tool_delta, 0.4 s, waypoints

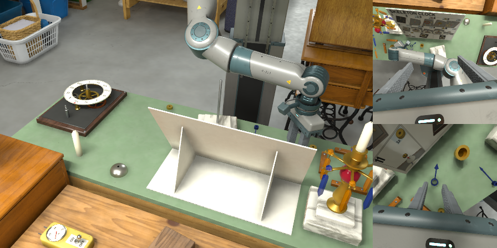R 346 742 823, 0 100 1, -29 -1 96, 40. L 118 253 861, 0 100 0, -99 0 17, 128. Base. Camera 788, 1 61 79, 100 -1 0

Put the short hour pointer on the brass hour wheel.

R505498530501500499500 L500501500500500500500 B500500500
